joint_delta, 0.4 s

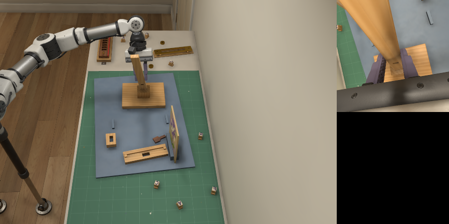R joints -77 84 75 70 71 98 92, 720 325 191, 11 -47 -87, -99 -5 -9, 29. Torso joints 668. Base. Camera 803 -699 1182, 3 65 -76, 100 1 5

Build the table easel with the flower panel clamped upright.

R518495495444475528516471 B500500500
